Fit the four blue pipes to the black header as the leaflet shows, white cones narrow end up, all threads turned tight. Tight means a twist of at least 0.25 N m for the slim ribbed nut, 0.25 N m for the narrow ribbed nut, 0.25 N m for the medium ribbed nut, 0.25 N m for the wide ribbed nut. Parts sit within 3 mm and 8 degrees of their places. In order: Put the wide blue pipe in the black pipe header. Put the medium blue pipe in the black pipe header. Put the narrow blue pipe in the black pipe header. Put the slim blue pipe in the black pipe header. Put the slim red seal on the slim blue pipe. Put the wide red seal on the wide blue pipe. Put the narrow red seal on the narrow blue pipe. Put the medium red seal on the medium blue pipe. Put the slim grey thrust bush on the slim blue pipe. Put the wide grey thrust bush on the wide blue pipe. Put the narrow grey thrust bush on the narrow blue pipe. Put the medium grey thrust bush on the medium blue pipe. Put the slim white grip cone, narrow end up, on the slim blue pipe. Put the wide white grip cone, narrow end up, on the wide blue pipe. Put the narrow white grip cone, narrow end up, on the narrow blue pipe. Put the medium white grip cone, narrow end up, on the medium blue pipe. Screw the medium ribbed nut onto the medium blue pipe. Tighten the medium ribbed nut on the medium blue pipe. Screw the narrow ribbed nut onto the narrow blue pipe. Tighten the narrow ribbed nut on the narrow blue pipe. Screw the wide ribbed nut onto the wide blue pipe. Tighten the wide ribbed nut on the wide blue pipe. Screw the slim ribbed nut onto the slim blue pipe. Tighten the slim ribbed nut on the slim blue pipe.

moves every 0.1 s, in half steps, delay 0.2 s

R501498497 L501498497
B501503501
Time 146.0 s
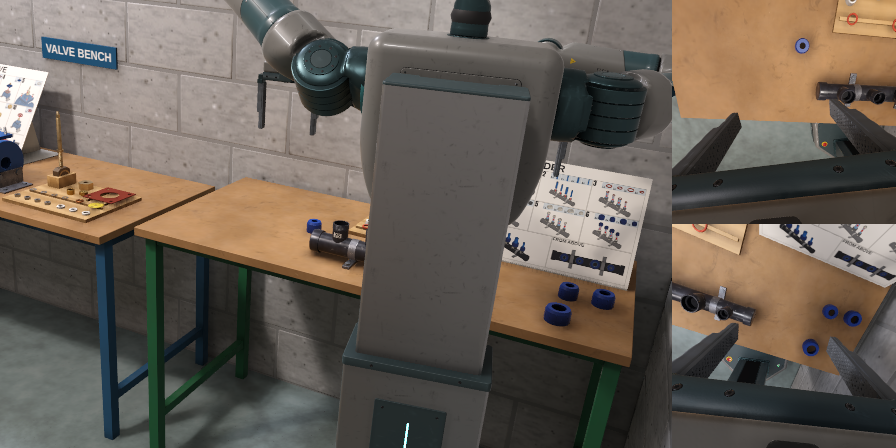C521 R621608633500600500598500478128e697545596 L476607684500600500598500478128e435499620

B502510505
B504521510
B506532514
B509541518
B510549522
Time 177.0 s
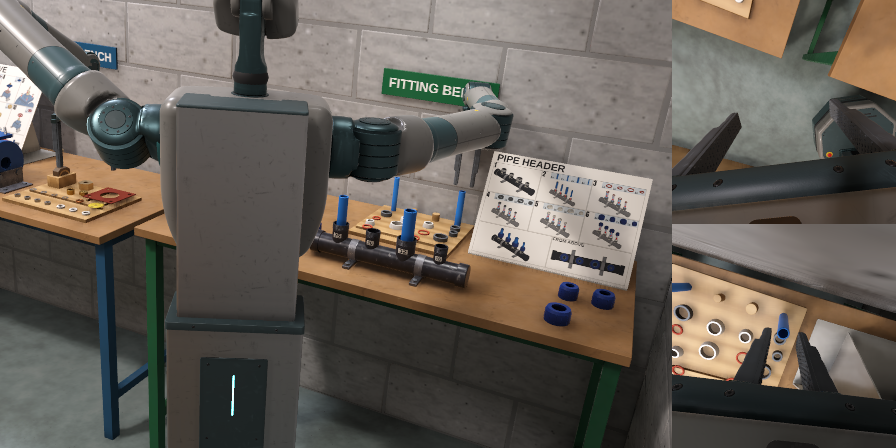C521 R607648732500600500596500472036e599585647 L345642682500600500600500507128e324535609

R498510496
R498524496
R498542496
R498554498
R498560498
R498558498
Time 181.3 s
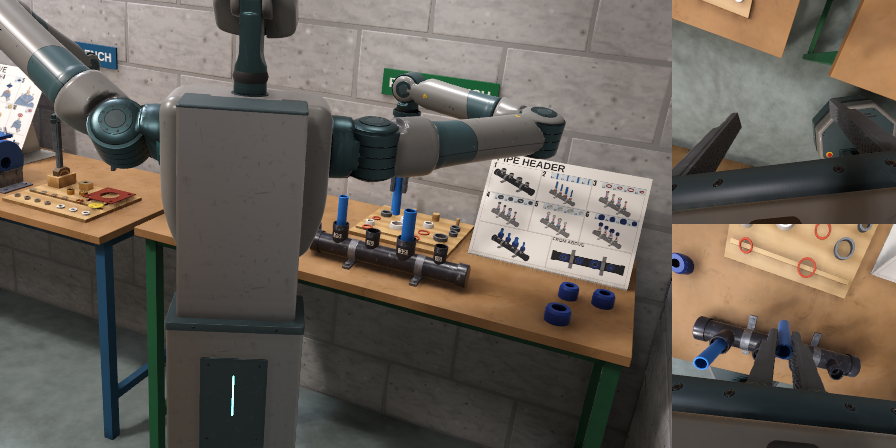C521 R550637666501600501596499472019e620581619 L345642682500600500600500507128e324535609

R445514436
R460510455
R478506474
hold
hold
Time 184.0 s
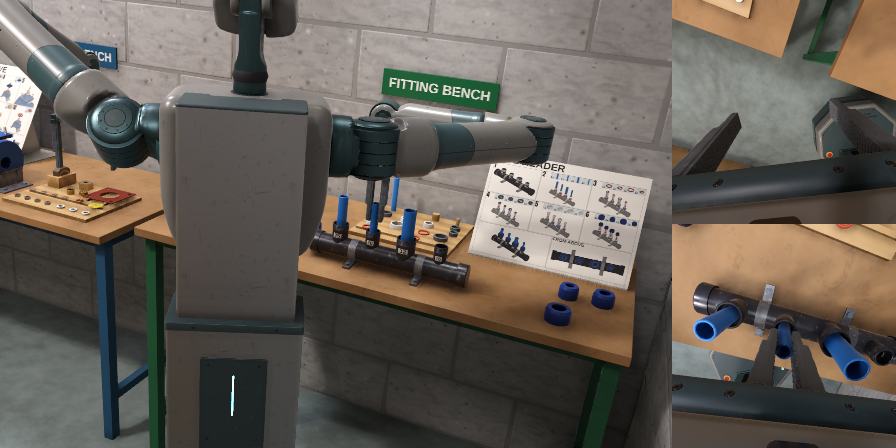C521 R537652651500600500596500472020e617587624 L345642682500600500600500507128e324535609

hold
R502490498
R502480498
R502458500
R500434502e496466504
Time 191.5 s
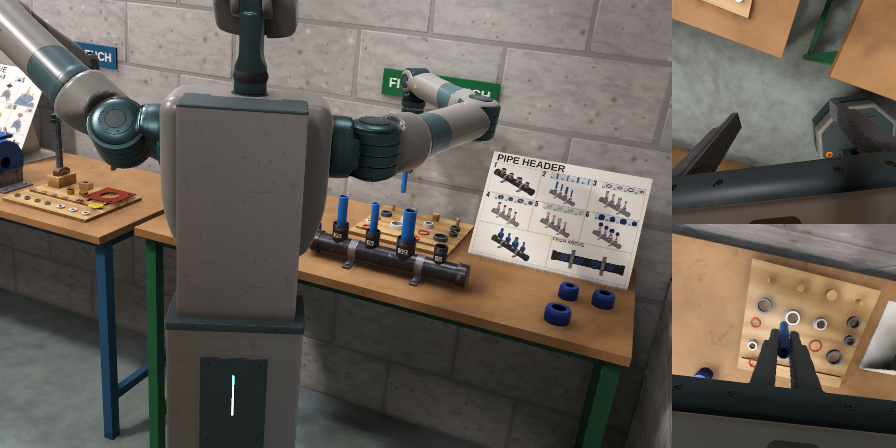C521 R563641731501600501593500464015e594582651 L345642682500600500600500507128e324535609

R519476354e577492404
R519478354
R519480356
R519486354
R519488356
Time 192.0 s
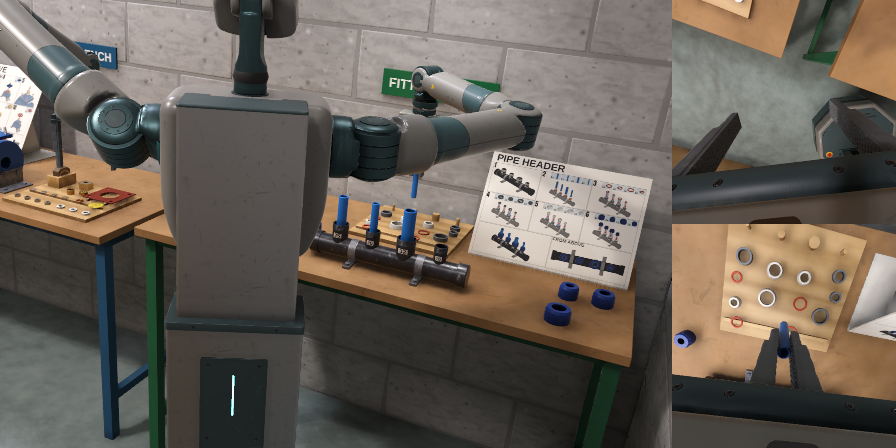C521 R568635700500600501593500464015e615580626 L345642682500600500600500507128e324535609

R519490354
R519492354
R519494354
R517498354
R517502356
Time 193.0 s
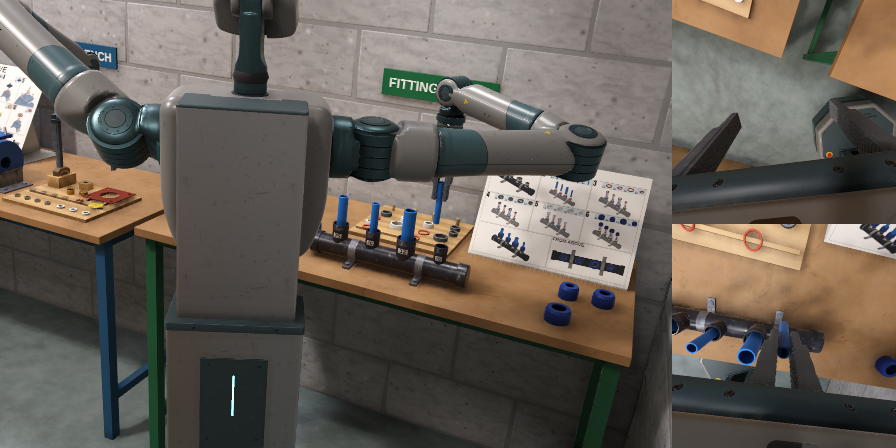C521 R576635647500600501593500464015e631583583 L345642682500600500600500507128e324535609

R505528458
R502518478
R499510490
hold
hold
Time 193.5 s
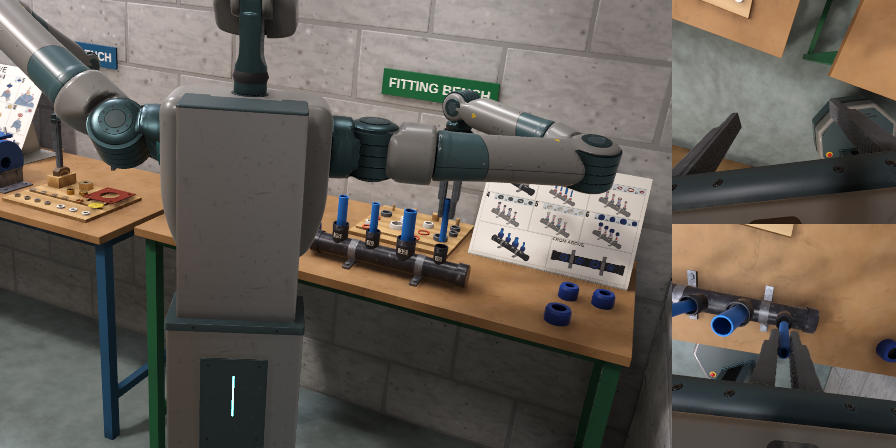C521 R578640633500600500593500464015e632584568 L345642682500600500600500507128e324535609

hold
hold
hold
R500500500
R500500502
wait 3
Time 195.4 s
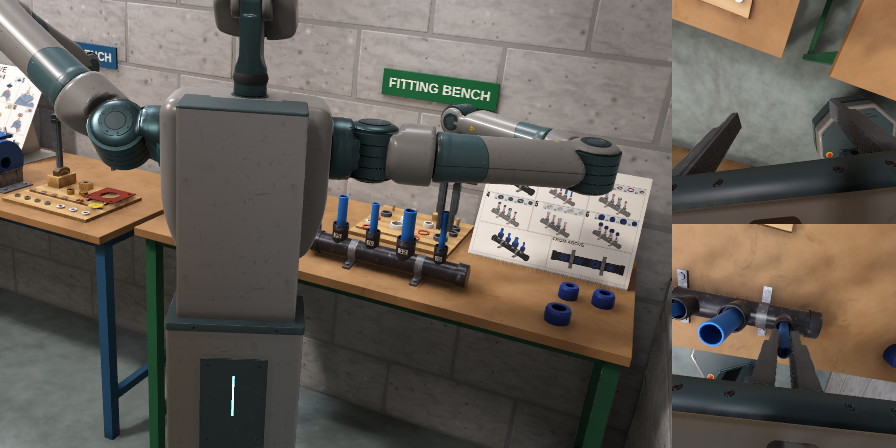C521 R578648633500600500593500464015e632585568 L345642682500600500600500507128e324535609

R500514498
R498510498
hold
hold
hold
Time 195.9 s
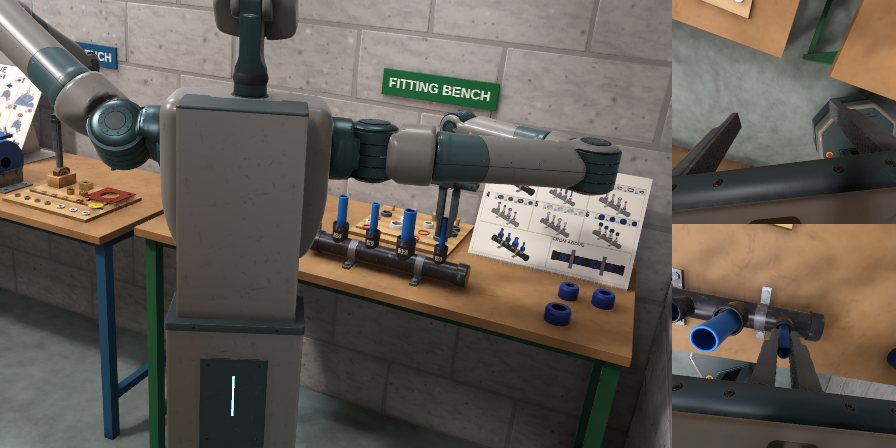C521 R578652633500600500593500464015e632585568 L345642682500600500600500507128e324535609

R500502498500500500517
hold
hold
hold
R500496498
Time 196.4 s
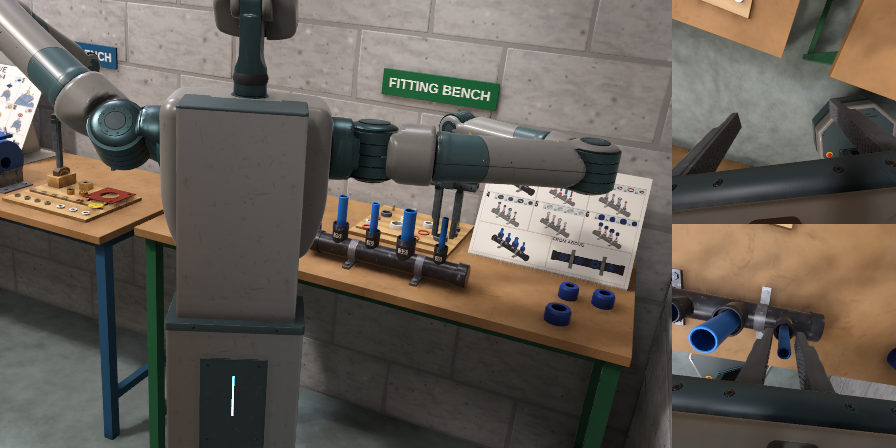C521 R578652633500600500593500464032e632585568 L345642682500600500600500507128e324535609

R498486498
R498470498
R498442498
R500418498
R498410504
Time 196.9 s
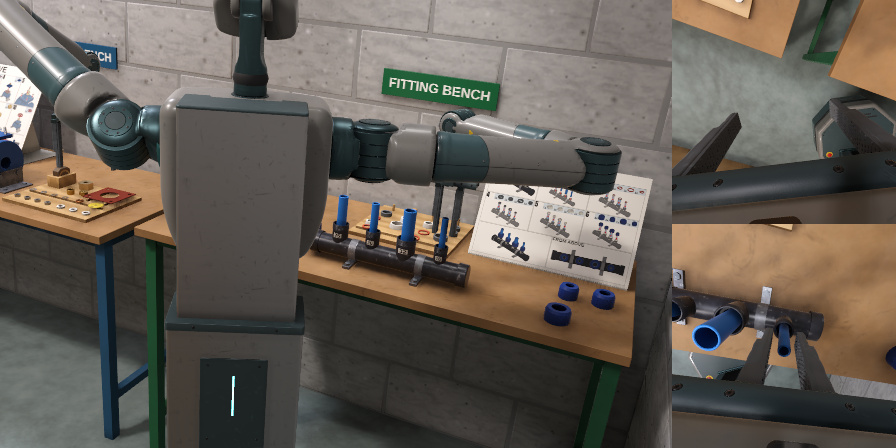C521 R578649633500600500593500464032e632585568 L345642682500600500600500507128e324535609

R495416514
R485440541
R475464572500500500506
R466492601e485490623
R461514619e480488634 Le500496504
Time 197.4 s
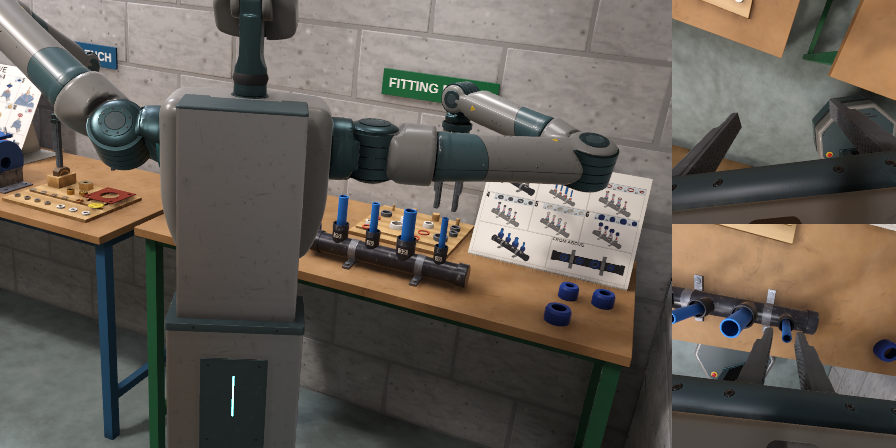C521 R576634639500600500593500464036e632584577 L345642682500600500600500507128e324535609

R457530628
R458538630
R458544630
R458550628
R460554627
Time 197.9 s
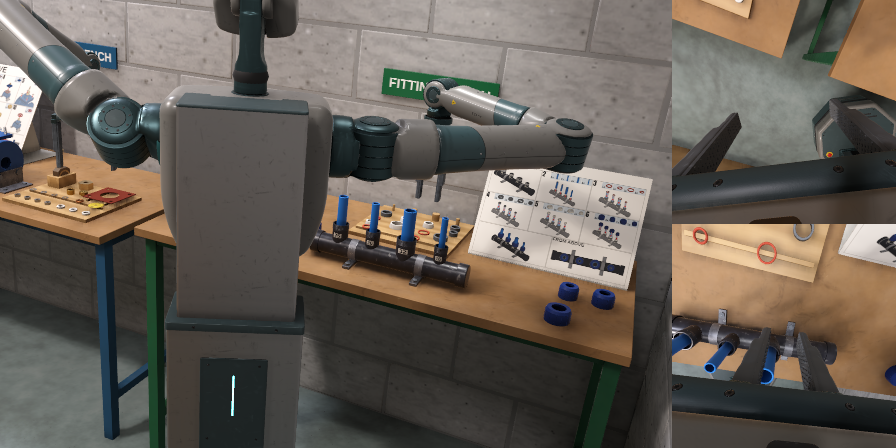C521 R568639664500600499593500464038e627583603 L345642682500600500600500507128e324535609

R460556627
R460558627e442516611
R460560627e438516607
R460560627
R459562625
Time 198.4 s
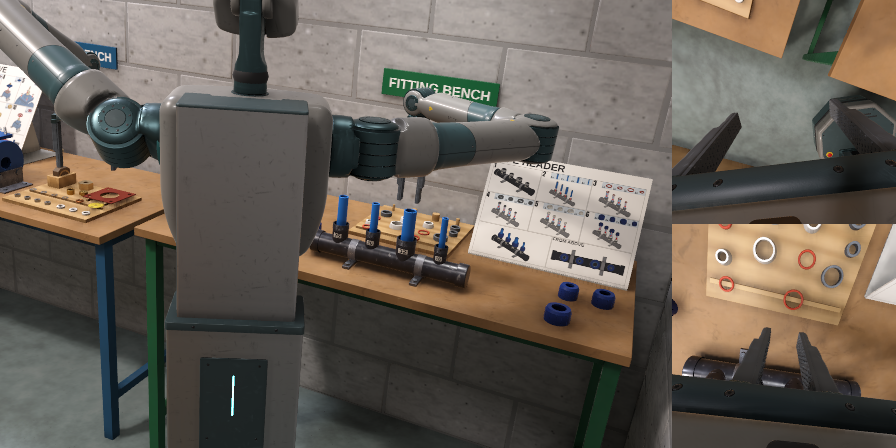C521 R560651690500600499593500464038e616585626 L345642682500600500600500507128e324535609

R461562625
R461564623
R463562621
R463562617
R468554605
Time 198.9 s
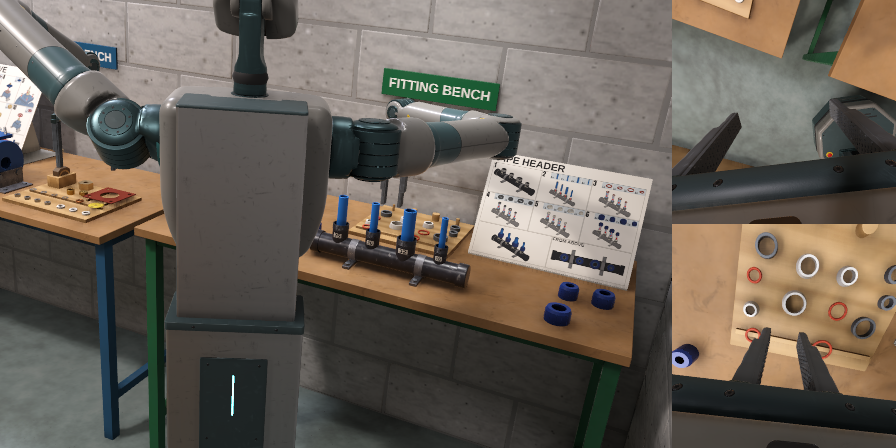C521 R551663715500600499593500464038e600591645 L345642682500600500600500507128e324535609

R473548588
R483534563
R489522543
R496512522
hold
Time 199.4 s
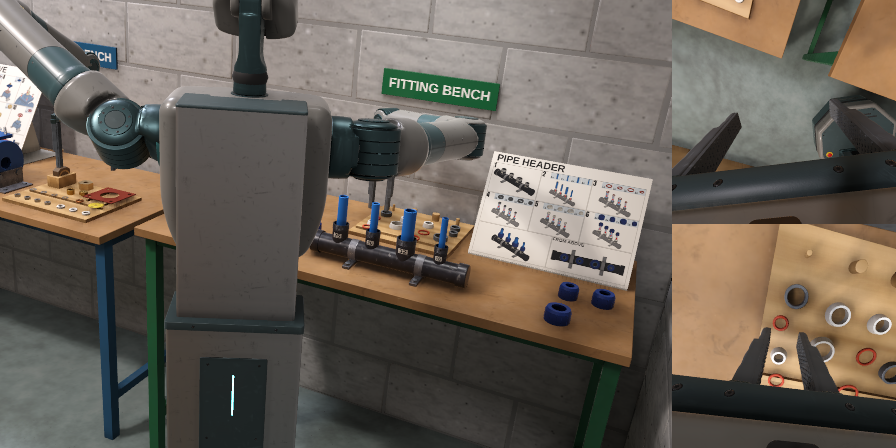C521 R546672731500600499593499464038e587595656 L345642682500600500600500507128e324535609

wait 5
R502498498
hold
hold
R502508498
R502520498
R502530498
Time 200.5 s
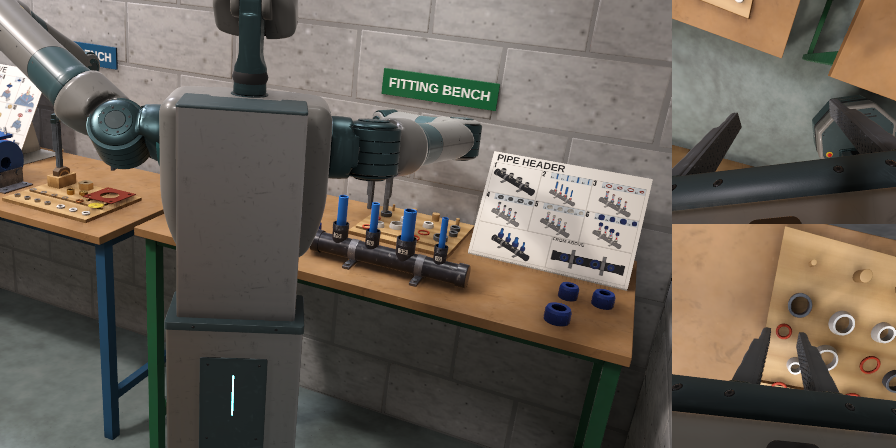C521 R545673733500600500593500464038e585596657 L345642682500600500600500507128e324535608

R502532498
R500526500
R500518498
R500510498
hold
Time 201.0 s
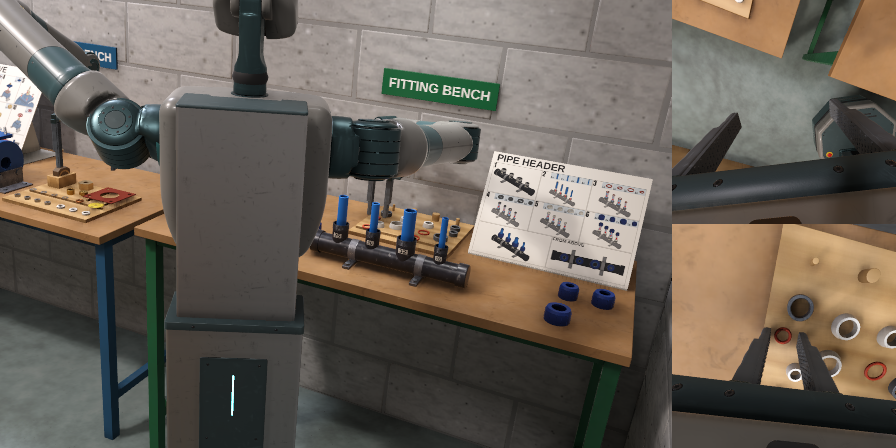C521 R546679733500600500593500464038e584599657 L345642682500600500600500507128e324535608

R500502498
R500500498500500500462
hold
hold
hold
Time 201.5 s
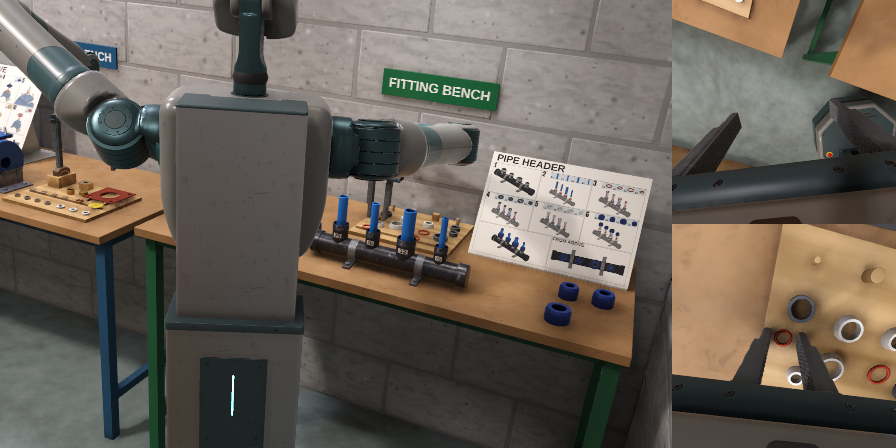C521 R546680733500600500593500464025e584600657 L345642682500600500600500507128e324535608

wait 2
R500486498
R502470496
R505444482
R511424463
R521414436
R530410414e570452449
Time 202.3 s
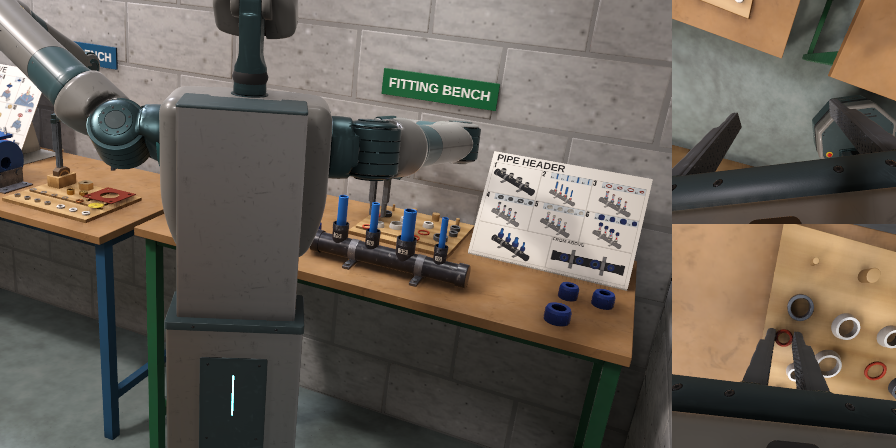C521 R546677733500600500593500464025e585598657 L345642682500600500600500507128e324535608

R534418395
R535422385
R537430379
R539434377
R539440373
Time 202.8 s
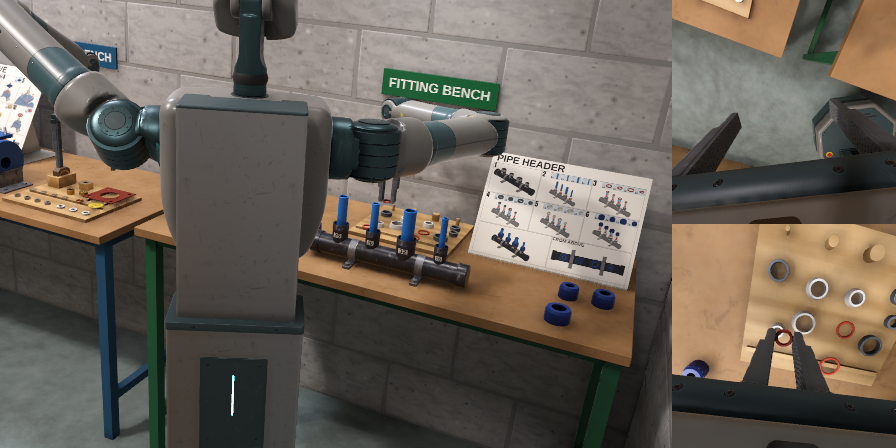C521 R551660717501600501593500464025e600589646 L345642682500600500600500507128e324535608

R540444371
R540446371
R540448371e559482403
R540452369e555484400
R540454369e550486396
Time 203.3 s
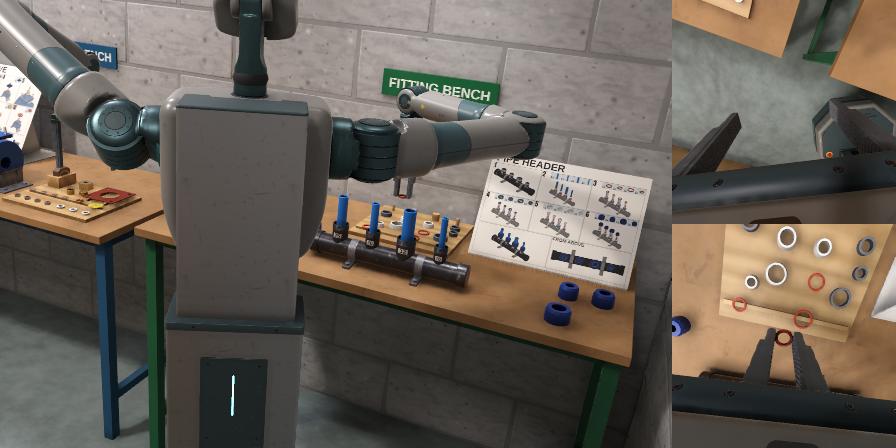C521 R560647690500600501593500464025e617584623 L345642682500600500600500507128e324535609

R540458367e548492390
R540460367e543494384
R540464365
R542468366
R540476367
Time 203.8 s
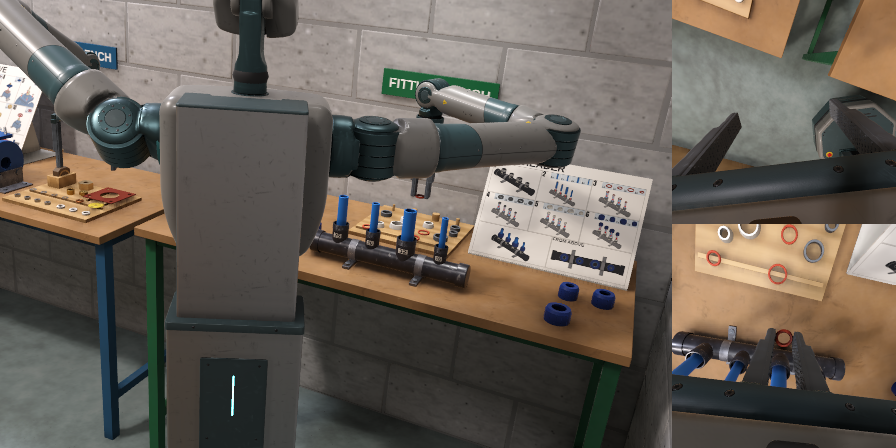C521 R567639667500600501593500464025e626582605 L345642682500600500600500507128e324535609

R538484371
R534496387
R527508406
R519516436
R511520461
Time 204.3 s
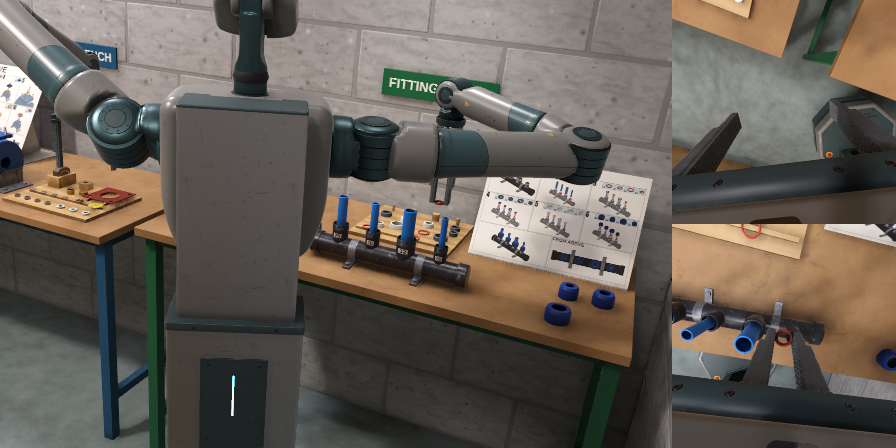C521 R576635642500600501593500464025e632583579 L345642682500600500600500507128e324535609

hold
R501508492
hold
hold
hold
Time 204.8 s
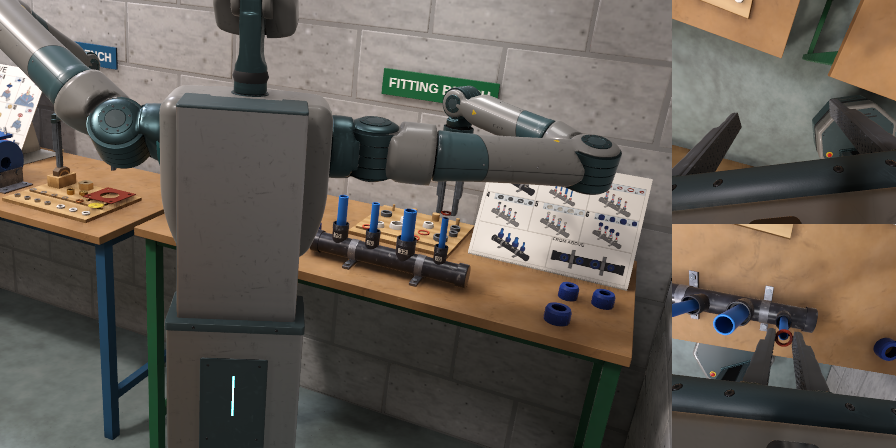C521 R578638634500600500593500464025e632584569 L345642682500600500600500507128e324535609

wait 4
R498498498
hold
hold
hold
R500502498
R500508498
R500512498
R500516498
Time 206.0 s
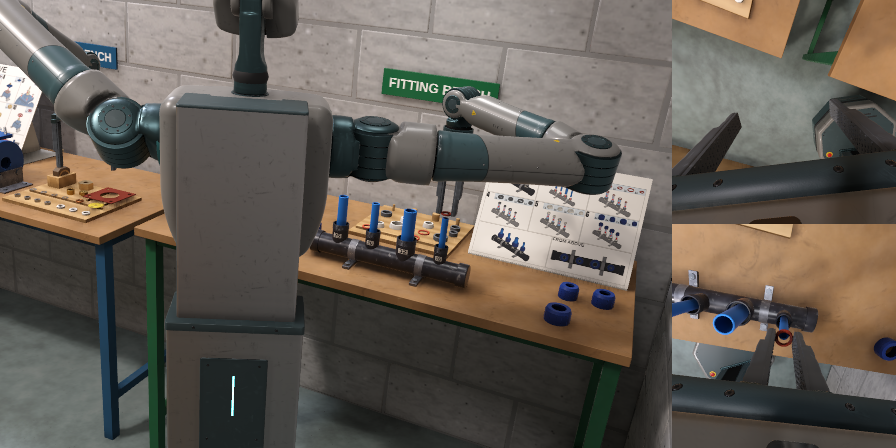C521 R578638633500600500593500464025e632584569 L345642682500600500600500507128e324535609

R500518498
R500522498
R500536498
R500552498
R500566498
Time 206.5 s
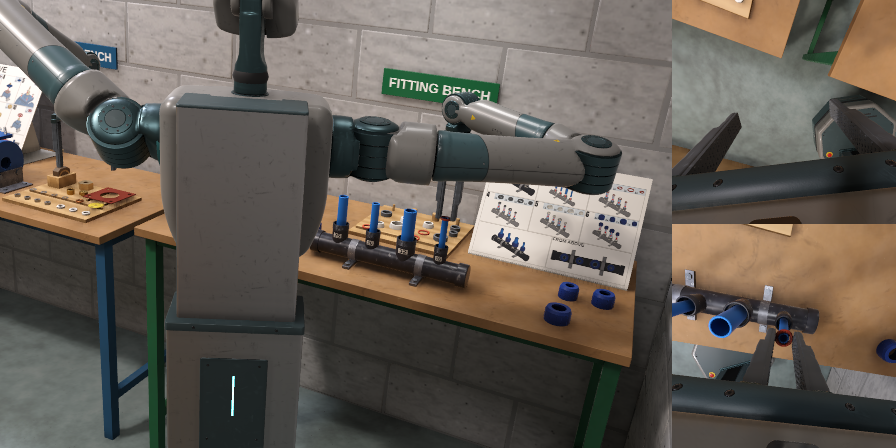C521 R578641633500600500593500464025e632584569 L345642682500600500600500507128e324535609

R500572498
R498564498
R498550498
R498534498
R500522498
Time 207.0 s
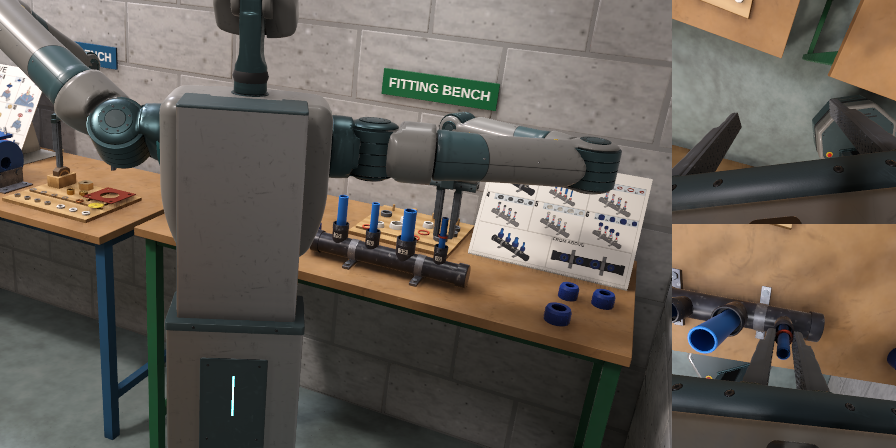C521 R578654633500600500593500464025e632584568 L345642682500600500600500507128e324535609

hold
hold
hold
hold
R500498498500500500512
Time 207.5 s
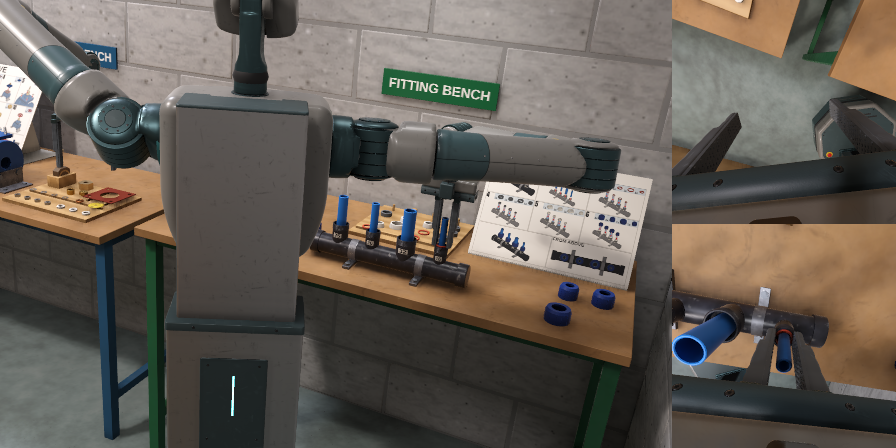C521 R578659633500600500593500464025e632584568 L345642682500600500600500507128e324535609

hold
hold
hold
R500492498
R500480498
R501468508
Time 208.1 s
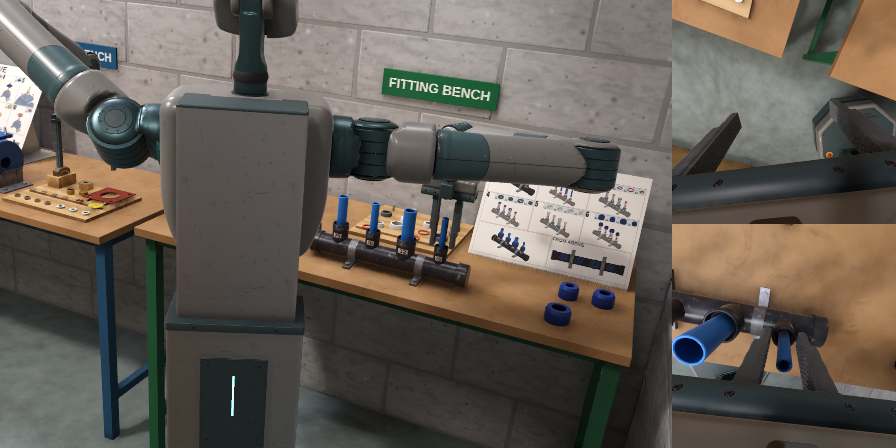C521 R578659633500600500593500464037e632584568 L345642682500600500600500507128e324535609

R502458526
R504458556500500500517
R507464588
R505476616
R502490632
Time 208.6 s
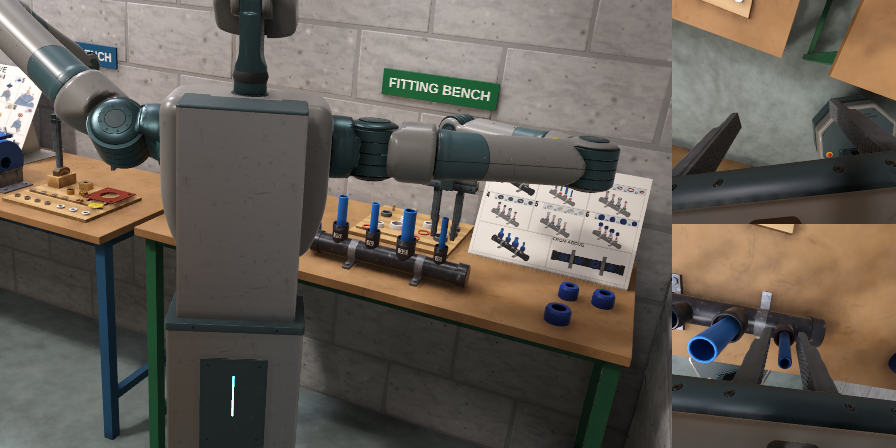C521 R579653637500600500593500464045e632584571 L345642682500600500600500507128e324535609

R498504637e479502626 Le500502504
R494514637e473502624
R488524635e467502627
R480534634e463504623
R469548627
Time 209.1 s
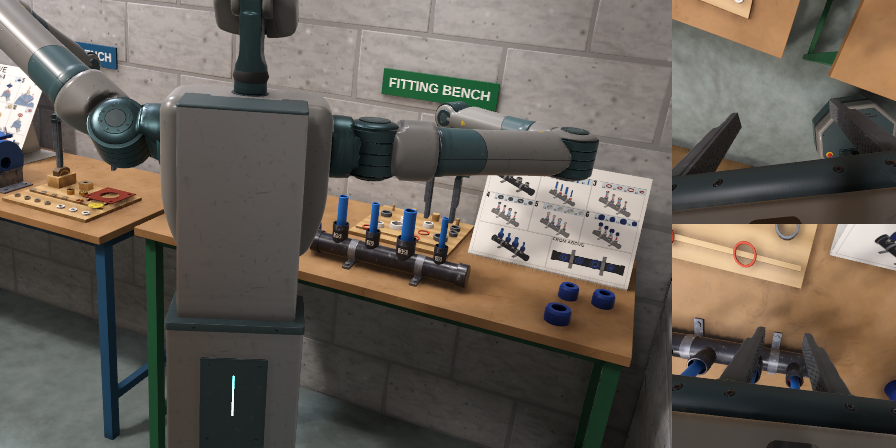C521 R579652662500600499593500464054e629585594 L345642682500600500600500507128e324535609

R461560615
R457568594
R461570567
R469562540
R479550520
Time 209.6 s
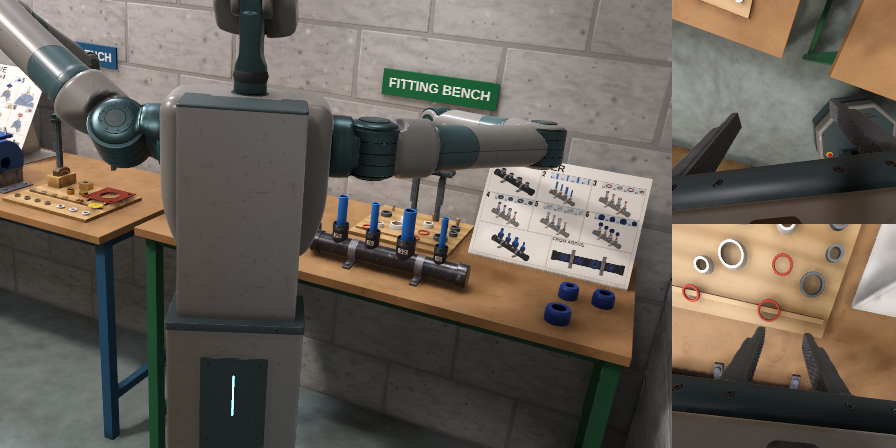C521 R573661687500600499593499464054e621587617 L345642682500600500600500507128e324535609

R488532507
hold
R498506500
hold
hold
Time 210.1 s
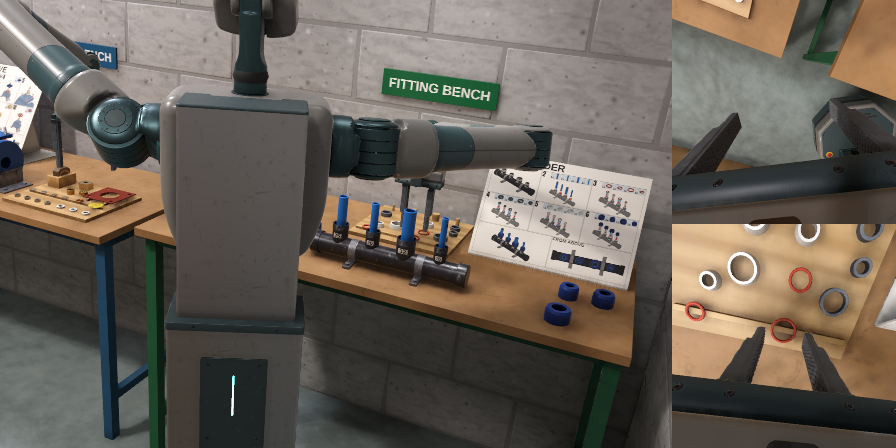C521 R568671692500600499593500464054e617591624 L345642682500600500600500507128e324535609

hold
R500508498
R500520496
R500530496
R500532498
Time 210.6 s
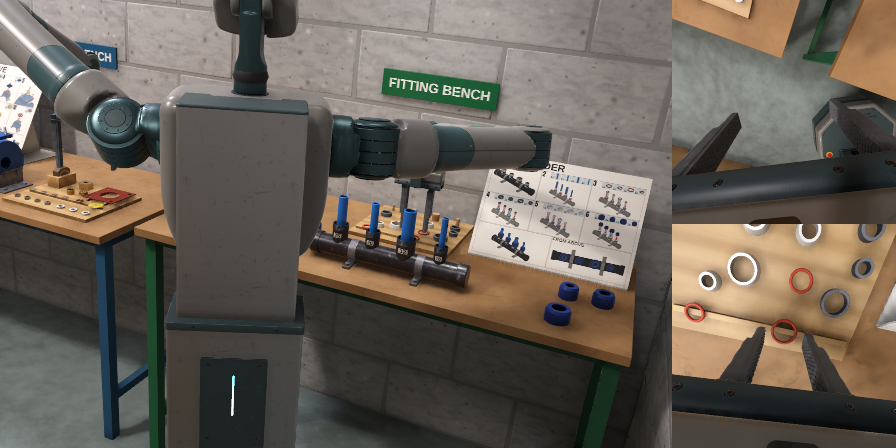C521 R568672692500600500593500464054e617591624 L345642682500600500600500507128e324535609

R500526498
R500518498
R500510498
hold
R500502500
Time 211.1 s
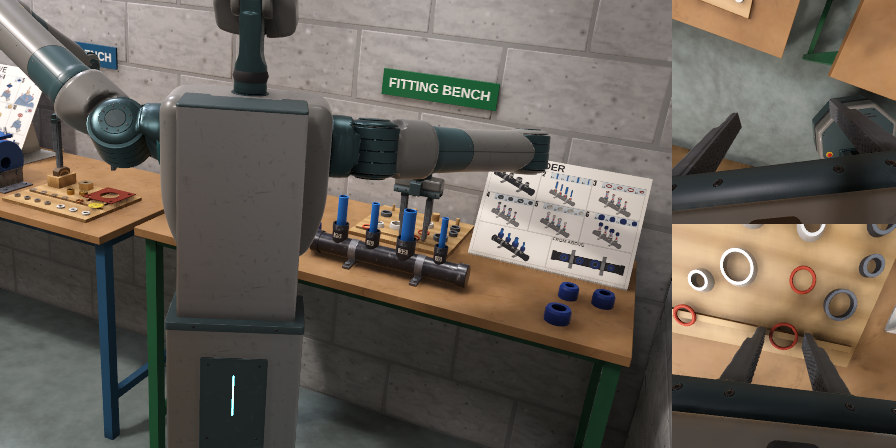C521 R568678692500600500593500464054e617593624 L345642682500600500600500507128e324535609

hold
R500498498500500500460
R500498498500500500460
R500498498500500500460
R500498498500500500490
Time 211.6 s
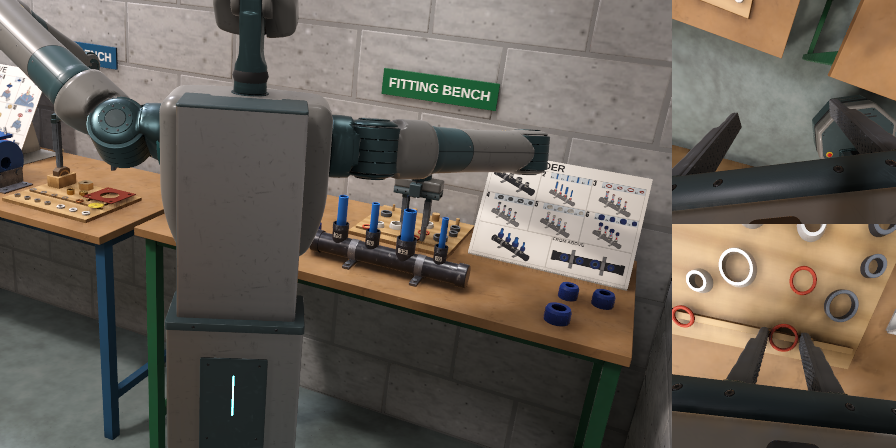C521 R568678692500600500593500464041e617593624 L345642682500600500600500507128e324535609

R500498498500500500490
R500498498502500500490
hold
hold
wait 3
R500484498
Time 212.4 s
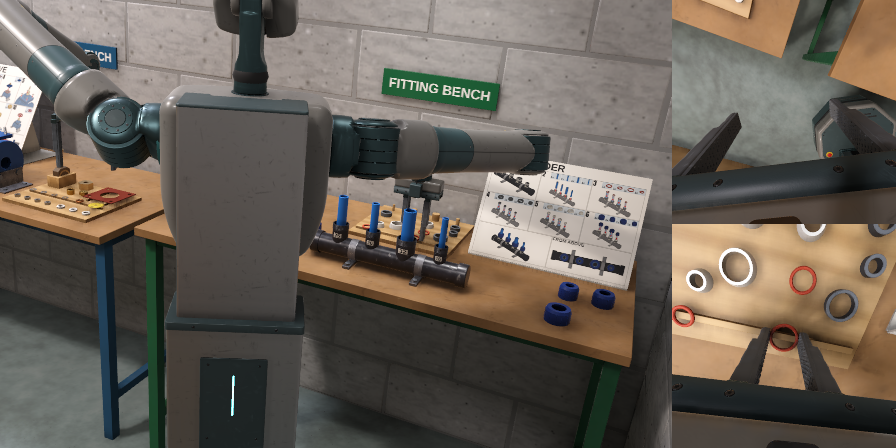C521 R568678692500600500593500464041e617593624 L345642682500600500600500507128e324535609

R500468496
R497440484e506474494
R491416467
R488398445
R482390425
R481388411
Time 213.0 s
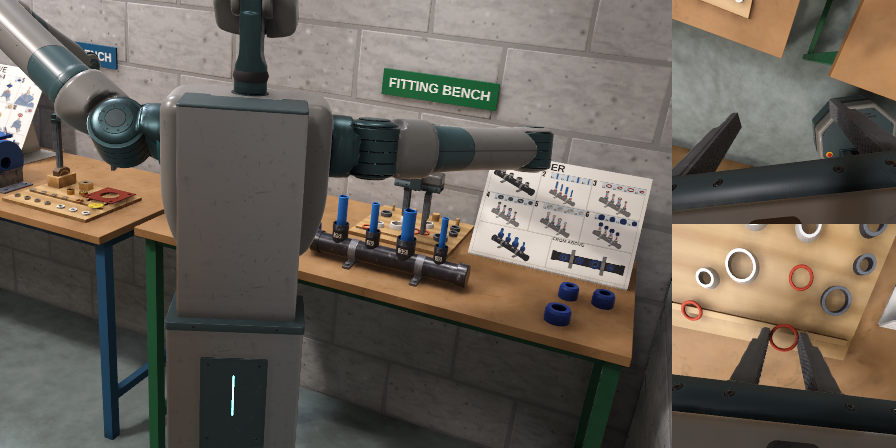C521 R568671691500600501593500464041e618590622 L345642682500600500600500507128e324535609

R479392403
R476396398
R476402392
R473408386
R473416382
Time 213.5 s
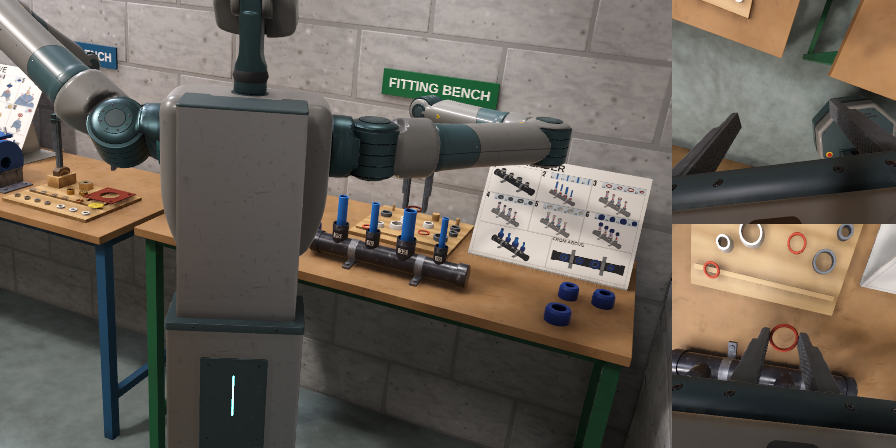C521 R565649674500600502593500464041e623584612 L345642682500600500600500507128e324535609

R473432382
R475454386
R479484403
R484512427
R488528453496500502500
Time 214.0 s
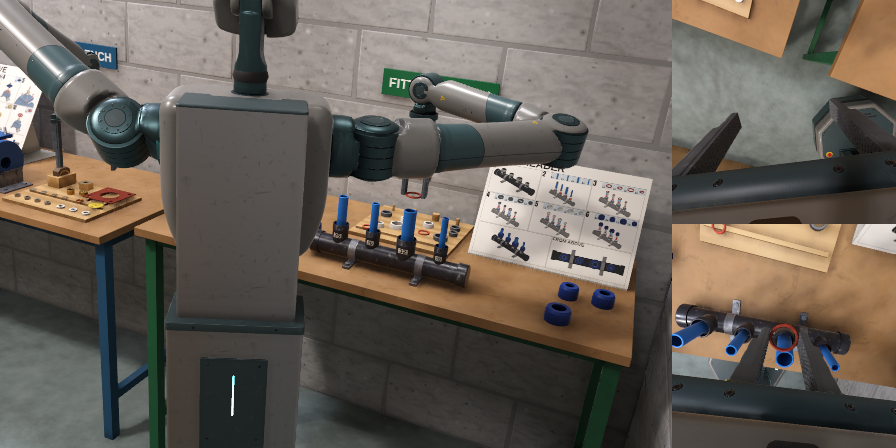C521 R560634652501600502593500464041e627581602 L345642682500600500600500507128e324535609

R494530474
R497520488
hold
hold
R500500498
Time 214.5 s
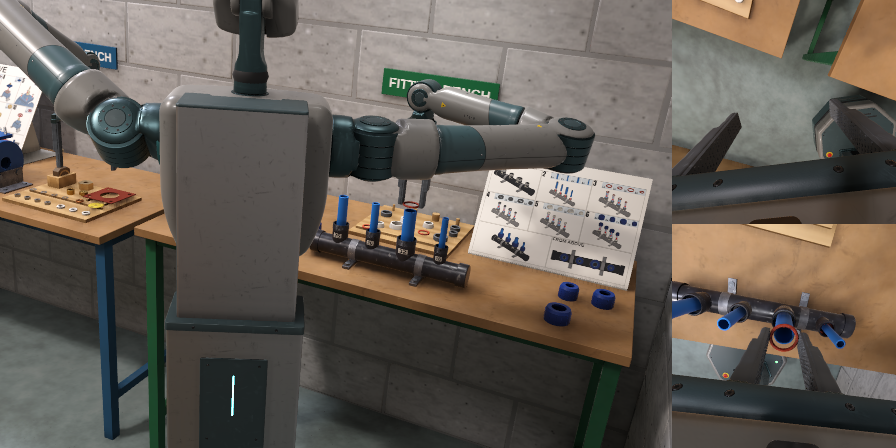C521 R558637642500600500593500463041e629582597 L345642682500600500600500507128e324535609

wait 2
R500502498
R500506498
R500512498
R502516498
R500518498
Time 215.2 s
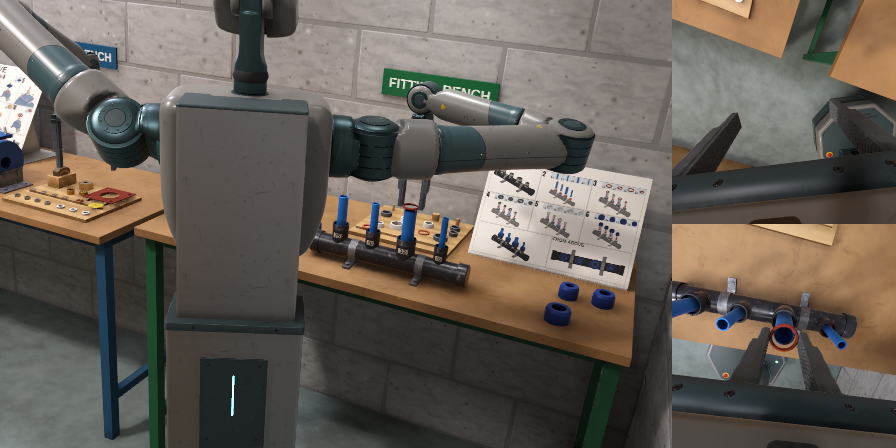C521 R558638642500600500593500464041e629582597 L345642682500600500600500507128e324535609

R500522498
R500536498
R500552498
R500568498
R500572498
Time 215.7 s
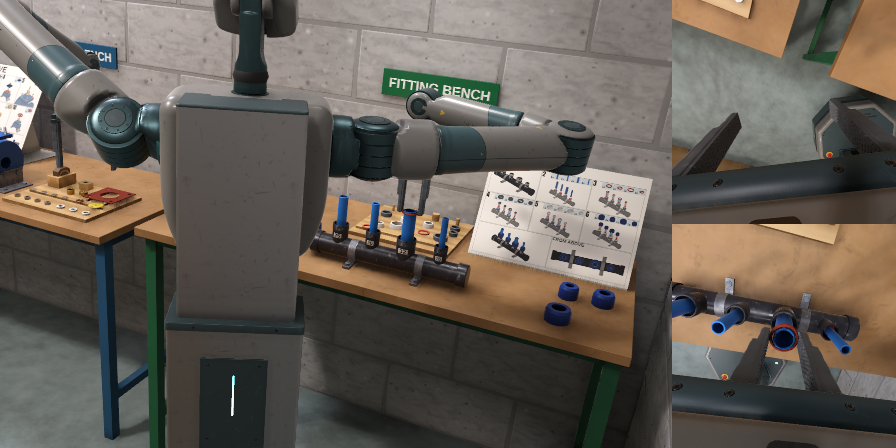C521 R558643642500600500593500464041e629583596 L345642682500600500600500507128e324535609

R500564498
R500550498
R500534498
R500522498
R500510498
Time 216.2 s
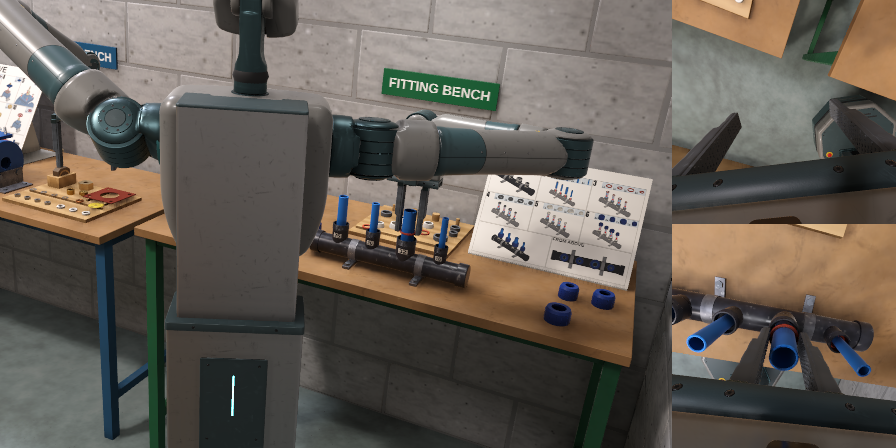C521 R558656642500600500593500464041e629586596 L345642682500600500600500507128e324535609

hold
hold
hold
R500498498500500500512
hold
hold
